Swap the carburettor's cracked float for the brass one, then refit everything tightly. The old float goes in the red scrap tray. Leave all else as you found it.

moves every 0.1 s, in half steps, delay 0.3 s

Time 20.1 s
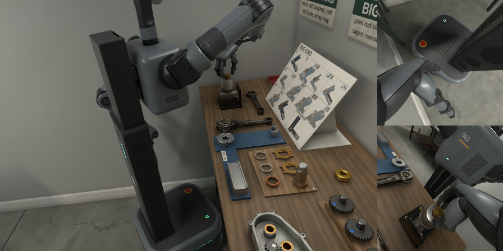C533 R535614544500600499406500467037t517520623i526573624m506573624r487540566e551536477 L406754549436566461426433508096t517513622i529394623m506393625r482393621e382630545

R496498500502610499500e482492404
R497498499502602499500e480496416
R497498499504564499500
R497498499502522499500
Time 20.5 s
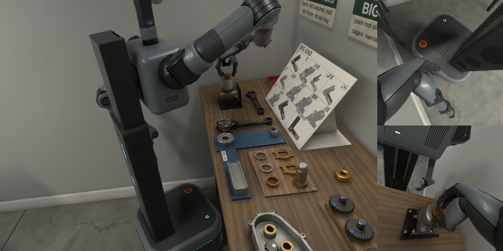C533 R535615544500600499412500547037t517520623i526573624m506573624r487540566e550532457 L406754549436566461426433508096t517513622i529394623m506393625r482393621e382630545

hold
hold
Rt500502500i500498500m500497500
R498500501t500508500i499493500m500492500
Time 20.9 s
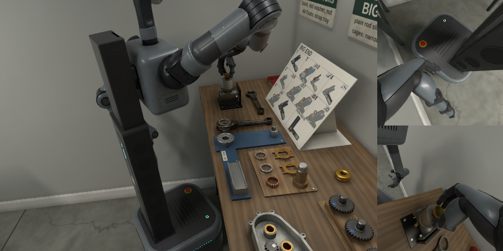C533 R535614544500600500445500583037t517520623i526573624m506573624r487540566e547531446 L406754549436566461426433508096t517513622i529394623m506393625r482393621e382630545

Rt500502500i500500501m500499500
Rt501510499i500496500m500496499r500500499
Rt500499500i500497500m500496500r500500501
Ri499494500
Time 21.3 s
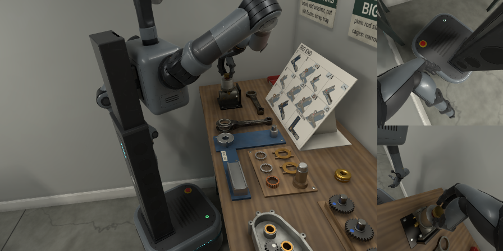C533 R535614544500600500444500583032t517522623i526571624m506570625r487540566e547531446 L406754549436566461426433508096t517513622i529394623m506393625r482393621e382630545

Rt500498500i500495500m500496500r500500501
Rt501509499i500497499m500498499r500500499
Rt501518496i500493498m500494497r500500497
Rt502524493i499491497m500492496
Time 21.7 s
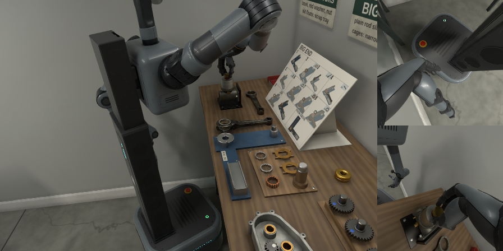C533 R535614544500600500444500583026t517524623i525567625m506566625r487540567e547531446 L406754549436566461426433508096t517513622i529394623m506393625r482393621e382630545

R500500500500496500500i499490497r500500497
R498500501500478500500t502523493i499488496m500489496r500500497
R498502501500452500500i499487496r500500497
R499502503500424500500t503523493r500500497
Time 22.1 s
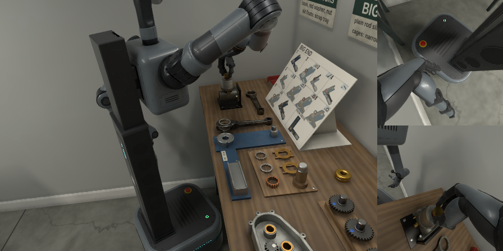C533 R535614544500600500444500583022t517527623i525566625m506565624r487540565e547531446 L406754549436566461426433508096t517513622i529394623m506393625r482393621e382630545

R501502502500402500500t503525492i499487496m500489496r500500497
R501500502498392501500
R501500502498388501500r500501497
R503502501498390501500e504514597
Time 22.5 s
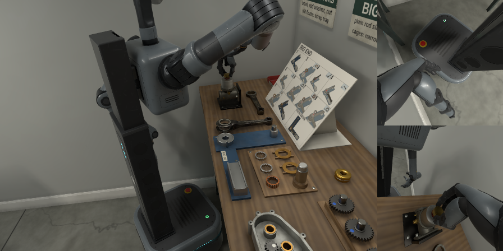C533 R535614544501600500420500560021t516527623i525565624m506564624r487540561e551535452 L406754549436566461426433508096t517513622i529394623m506393625r482393621e382630545

R503500501500390500500
R503500501500388500500i499486496r500501499
R503500501498390501500e479498577
R503500501499390498500
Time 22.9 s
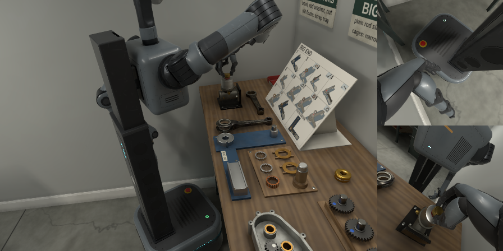C533 R535614544500600500401500484021t517527623i525566625m506564624r487541558e555540471 L406754549436566461426433508096t517513622i529394623m506393625r482393621e382630545

R503500501499390498500
R503500501499392498500
R503500503499390498500t503523492r500501499e472474526
R503500501499390498500
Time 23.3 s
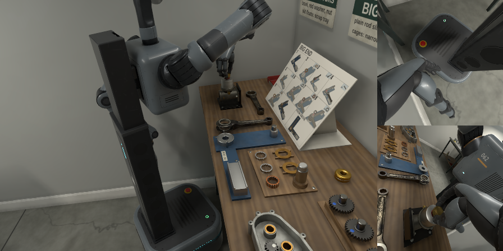C533 R534614544499600501445500417021t517528623i525566625m506565624r487542557e551540487 L406754549436566461426433508096t517513622i529394623m506393625r482393621e382630545

R503500501500390500500
R503500501500390500500
R503498501500390500500e491468467
R503500501500392500500
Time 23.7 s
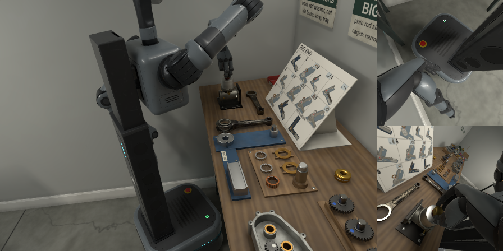C533 R534614544500600500523500403021t517528623i525566625m506565624r486543556e546536492 L406754549436566461426433508096t517513622i529394623m506393625r482393621e382630545

R501500502500390500500
R501498502500390500500e512484420
R501498502501390502500
R500500500501392502500
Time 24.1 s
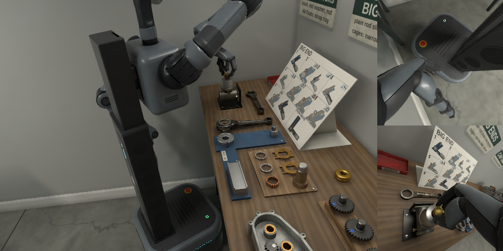C533 R534614544500600500586500450021t517527623i525566625m506564624r486543556e545530485 L406754549436566461426433508096t517513622i529394623m506393625r482393621e382630545

R500500500500392500500e516520382
R498500501500392500500t503523493i499488496m500490496
R498500501500394500500
R497500499499406503500
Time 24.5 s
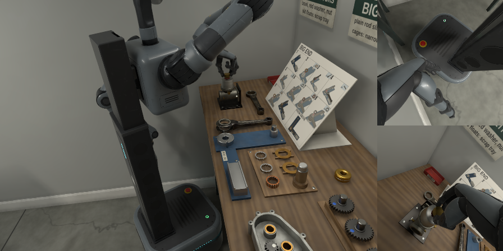C533 R534614544500600500596500529021t517527623i525565625m506564624r486543556e548530465 L406754549436566461426433508096t517513622i529394623m506393625r482393621e382630545

R497500499499414503500
R498500501501428502500e502536456
R498500501503458501500
R498500501500484500500
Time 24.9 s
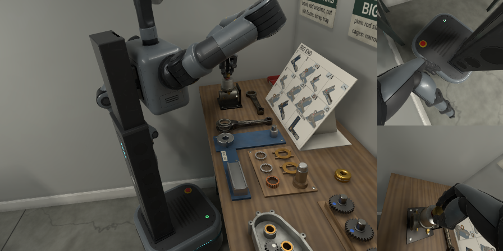C533 R534614544500600500550500587021t517527623i525566625m506564624r486543556e550538443 L406754549436566461426433508096t517513622i529394623m506393625r482393621e382630545

hold
hold
R498500501500504500500t501516495i499491497m500493497
R498500501500506500500t500505499i500497499m500498499
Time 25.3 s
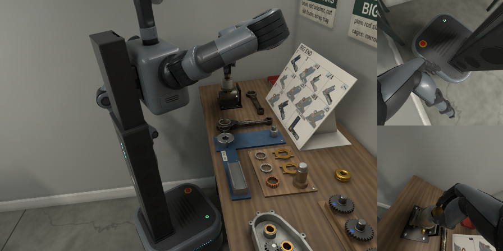C533 R535614544500600500517500598021t518527623i525566625m506564624r486543556e551543437 L406754549436566461426433508096t517513622i529394623m506393625r482393621e382630545

R498500501500508500500t500499500i500501500m500501500
R498500501500510500500t500499500i500501500m500501500
R497500499500518500500t500499500i500502500m500502500
R497500499500530500500t501499500i500503500m500502500
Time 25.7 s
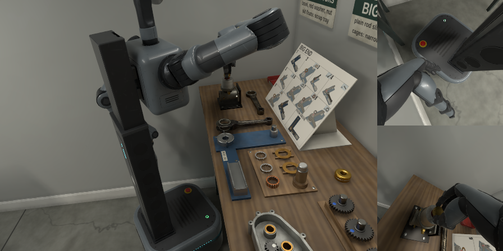C533 R535614544500600500519500598022t517526623i525566624m506565624r486543556e550543437 L406754549436566461426433508096t517513622i529394623m506393625r482393621e382630545

R498500501500554500500t500494500i501507500m500507500r500499502
R501500502499576498500t500495500i500505500m500508500r500498506
R503498503499592498500r500497507e494448588
R501498504499604498500m500502500r500498506
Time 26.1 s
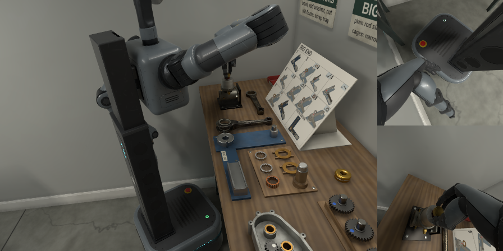C533 R534614544500600500533500594027t517524623i525568625m506568625r486543556e550540439 L406754549436566461426433508096t517513622i529394623m506393625r482393621e382630545

R501498502499610498500m500499500r500500505
R501500502499610498500e481474621
R503500501499610498500r500500502
R502500499499612498500r500500501
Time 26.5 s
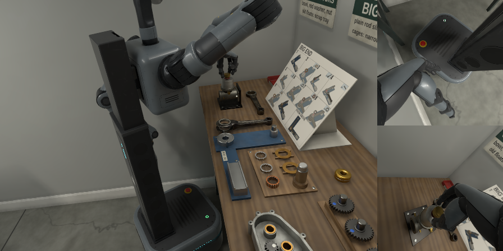C533 R534614544499600500583500555038t517520623i526573625m506575625r487540563e549531456 L406754549436566461426433508096t517513622i529394623m506393625r482393621e382630545

R500500500499610498500e484510586
R501500502499612498500
R501500502500610500500
R502502499500610500500e504528537
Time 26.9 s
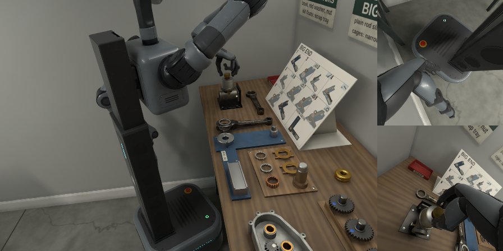C533 R534614544500600501597500477037t517519623i526573625m506574625r487540566e546529479 L406754549436566461426433508096t517513622i529394623m506393625r482393621e382630545

R502502499500610500500
R502502499500608500500
R502502499500608500500e520526492
R501500497502610499500
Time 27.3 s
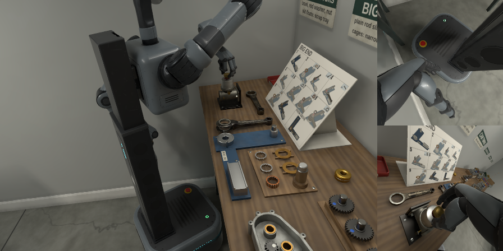C533 R534614544500600500549500413037t517519623i526573625m506574625r487540566e545533491 L406754549436566461426433508096t517513622i529394623m506393625r482393621e382630545

R499500498502610499500
R499500498502608499500e524510452
R499502498502610499500
R499500498502610499500
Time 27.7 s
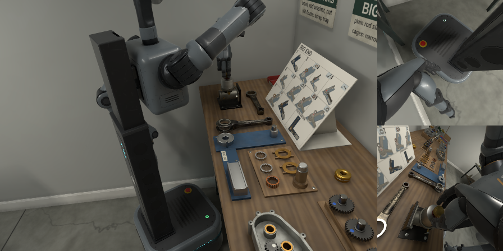C533 R535614544500600500469500405037t517519623i526573625m506574625r487540566e549539490 L406754549436566461426433508096t517513622i529394623m506393625r482393621e382630545

R499500498502610499500e514494415
R499500498503610501500
R497500499503610501500
R497500497502610499500e486480403
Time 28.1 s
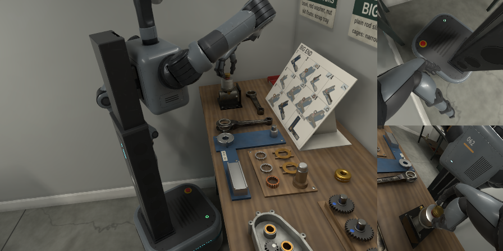C533 R535614544501600500410501457037t517519623i526573625m506574625r487540566e554540477 L406754549436566461426433508096t517513622i529394623m506393625r482393621e382630545

R497498497501610497500
R496498500501610497500
R496498500504586499500
R496498500504542500500
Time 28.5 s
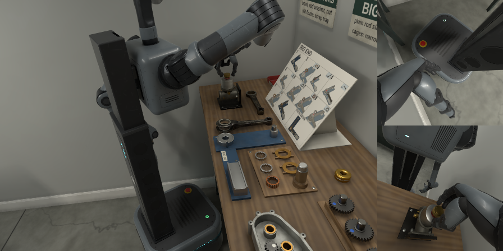C533 R535615544500600499407500537037t517519623i526573625m506574625r487540566e553538458 L406754549436566461426433508096t517513622i529394623m506393625r482393621e383630545

R498500501502510499500
hold
R500500500
Rt500505500i500495500m500494500
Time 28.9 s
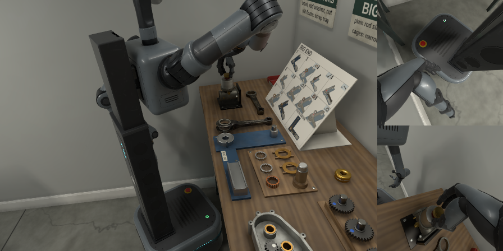C533 R534614544500600500444500583037t517519623i526573625m506574625r487540566e548533446 L406754549436566461426433508096t517513622i529394623m506393625r482393621e382630545

Rt500511500i499490500m500489500
Rt500506499i500497499m500497499
Rt500499500i500499500m500499500
Ri500497500m500499500
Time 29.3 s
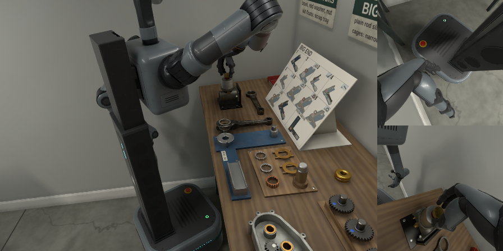C533 R534614544500600500444500583036t517520623i526573625m506573625r487540566e548533446 L406754549436566461426433508096t517513622i529394623m506393625r482393621e382630545

Rt500510498i500495499m500494499r500500499
Rt501520495i499490498m500490497r500500497
Rt502527491i499489496m500488495
R500498500500488500500t503525492r500500497
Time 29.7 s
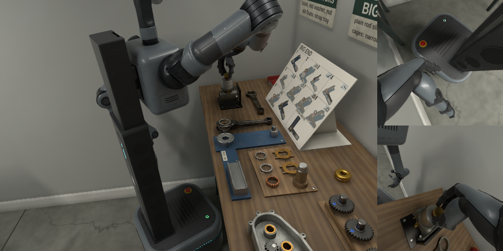C533 R534614544500600500444500583027t517523623i525567625m506567625r487540566e548533446 L406754549436566461426433508096t517513622i529394623m506393625r482393621e382630545

R501498502500466500500t503525492i499488496m500488495r500500497
R501500502500438500500
R501500502498410501500r500500497e527522564
R501500502498394501500r500500497
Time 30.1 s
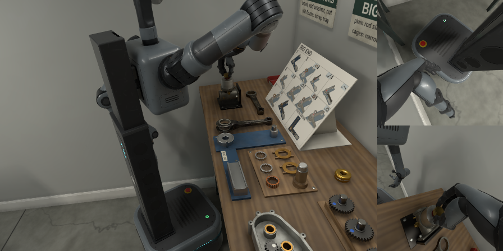C533 R534614544500600500441500581021t517527623i525565624m506564624r487541563e548533446 L406754549436566461426433508096t517513622i529394623m506393625r482393621e382630545

R501498504499392503500
R501498504501390502500t502524492r500501498e508514598
R501498504500390500500
R501498504499388498500
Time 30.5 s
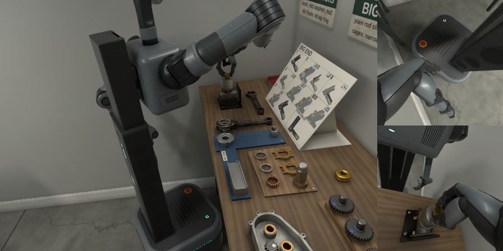C533 R534614544501600500406501534020t517527623i525564624m506564624r487541560e554538458 L406754549436566461426433508096t517513622i529394623m506393625r482393621e382630545

R501498504499390498500t501524492r500501499
R501498504500390500500e474494572
R501498504498390501500
R501498504499390498500
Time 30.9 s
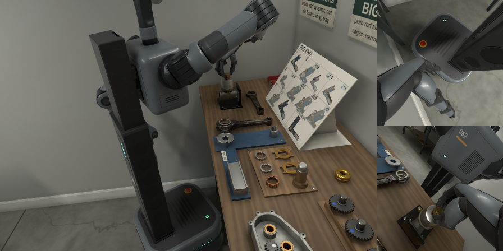C533 R535614544500600501411500455020t518527623i525565624m506564624r487542558e554541477 L406754549436566461426433508096t517513622i529394623m506393625r482393621e383629545

R501498504499388498500
R501498502499388498500e475472518
R501498502499390498500
R501498502500390500500
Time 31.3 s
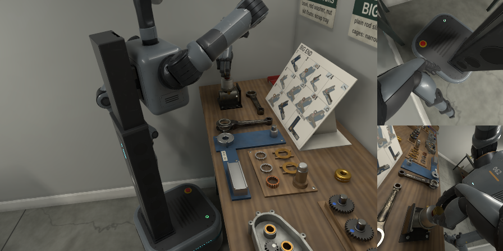C533 R535614544499600500472500404020t517528623i525565624m506565624r487542557e549539490 L406754549436566461426433508096t517513622i529394623m506393625r482393621e382630545

R501496502500390500500e489468472
R500496500502390499500
R500498500502390499500
R500496500500390500500e509480430
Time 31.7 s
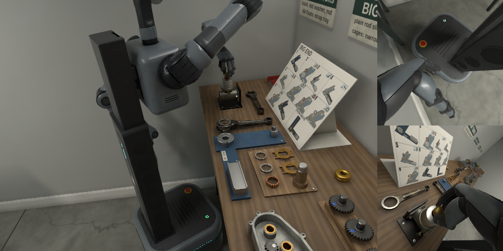C533 R534614544499600500551500414020t517528623i525565624m506565624r487542557e546534491 L406754549436566461426433508096t517513622i529394623m506393625r482393621e382630545

R500496500500392500500
R500498500500392500500
R499498498500392500500
R499498498500390500500e512526377
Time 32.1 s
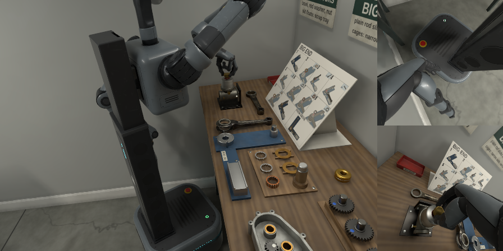C533 R534614544500600500598500479020t516528623i525565624m506565624r487542557e546529479 L406754549436566461426433508096t517513622i529394623m506393625r482393621e382630545

R499498498498394501500
R499498498498400501500
R499498498499410503500
R499498498501418502500
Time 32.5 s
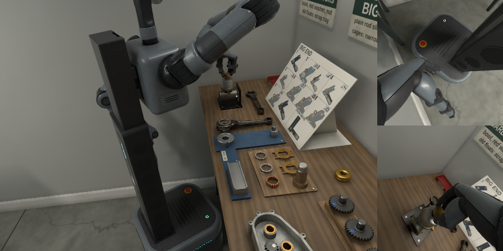C533 R534614544500600500583500556020t516528623i525565624m506565624r487542557e550532456 L406754549436566461426433508096t517513622i529394623m506393625r482393621e383630545

R500498500501442502500t504523493r500501499
R500498500501474502500
hold
hold
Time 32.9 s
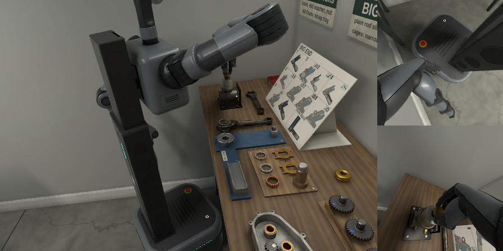C533 R534614544501600500528500596020t516528623i525565624m506565624r487542557e551542438 L406754549436566461426433508096t517513622i529394623m506393625r482393621e383630545

Rt502522493i499489497m500489496
R500498500501504502500t501511497i500495499m500495498
R500498500501506502500t500499500i500500499m500499500
R500498500500508500500i500501500m500501500
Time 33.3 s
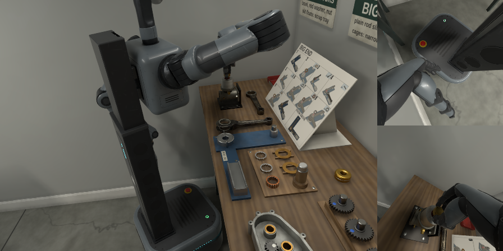C533 R534614544501600500517500599020t518527623i525565624m506564624r486543556e551544437 L406754549436566461426433508096t517513622i529394623m506393625r482393621e383629545

R500498500498510501500t500499500i500501500m500501500
R499500498498518501500t500499499i500502500m500502499e494482511
R499500498500530500500t500497500i500503500m500503500
R498500501499554498500t500494500i501508500m500507500r500498504
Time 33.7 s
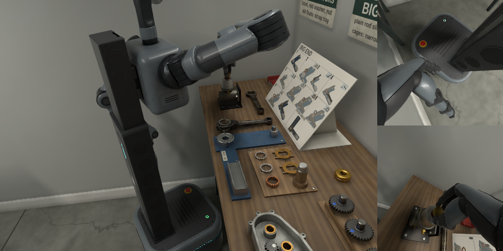C533 R534614544500600501521499598024t517525624i525566624m506566625r486543556e551544437 L406754549436566461426433508096t517513622i529394623m506393625r482393621e383630545

R499500503499576498500t500495500r500497506
R501498504499592498500t500497500i500504500r500498507
R501498504499604498500r500499506e492452611
R501500502501608497500i500499500r500500504
